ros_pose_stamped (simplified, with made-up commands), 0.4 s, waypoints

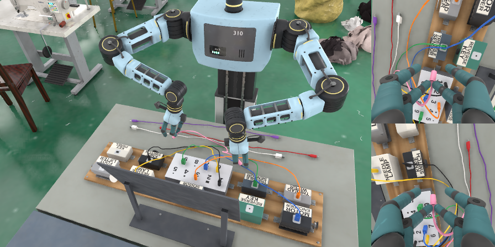R 343 -179 184, 2 -16 -99, -99 16 -5, 44, tips 18 -30 131, 19 30 132, -19 9 130, -19 -8 129. L 411 129 192, -11 13 -98, 97 24 -8, 44, tips 19 30 131, 19 -30 131, -19 -11 131, -19 6 128. Base. Camera 1119 225 1085, -65 -29 -70, -33 94 -7
right_pose: {position: {x: 0.3428, y: -0.1792, z: 0.1840}, orientation: {x: 0.646, y: -0.759, z: 0.068, w: 0.042}}
right_gripper: {position: 0.0438}
right_thumb: {thumb_x: 0.0183, thumb_y: -0.0301, thumb_z: 0.1311}
right_index: {index_x: 0.0186, index_y: 0.0299, index_z: 0.1315}
right_middle: {middle_x: -0.0186, middle_y: 0.0089, middle_z: 0.1296}
right_ring: {ring_x: -0.0186, ring_y: -0.0080, ring_z: 0.1291}
left_pose: {position: {x: 0.4114, y: 0.1293, z: 0.1917}, orientation: {x: -0.618, y: -0.782, z: -0.015, w: 0.085}}
left_gripper: {position: 0.0442}
left_thumb: {thumb_x: 0.0186, thumb_y: 0.0302, thumb_z: 0.1314}
left_index: {index_x: 0.0186, index_y: -0.0302, index_z: 0.1311}
left_middle: {middle_x: -0.0186, middle_y: -0.0115, middle_z: 0.1308}
left_ring: {ring_x: -0.0186, ring_y: 0.0056, ring_z: 0.1284}
base: {forward: 0.0000, left: 0.0000, turn_left: 0.000}

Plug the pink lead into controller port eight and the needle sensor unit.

right_pose: {position: {x: 0.3848, y: -0.1147, z: 0.1965}, orientation: {x: 0.622, y: -0.778, z: -0.045, w: -0.075}}
right_gripper: {position: 0.0437}
right_thumb: {thumb_x: 0.0187, thumb_y: -0.0303, thumb_z: 0.1306}
right_index: {index_x: 0.0186, index_y: 0.0300, index_z: 0.1312}
right_middle: {middle_x: -0.0186, middle_y: -0.0067, middle_z: 0.1217}
right_ring: {ring_x: -0.0186, ring_y: 0.0074, ring_z: 0.1213}
left_pose: {position: {x: 0.4833, y: 0.0561, z: 0.1925}, orientation: {x: -0.603, y: -0.790, z: 0.101, w: -0.037}}
left_gripper: {position: 0.0439}
left_index: {index_x: 0.0186, index_y: -0.0301, index_z: 0.1315}
left_middle: {middle_x: -0.0186, middle_y: 0.0037, middle_z: 0.1242}
left_ring: {ring_x: -0.0186, ring_y: -0.0100, ring_z: 0.1197}
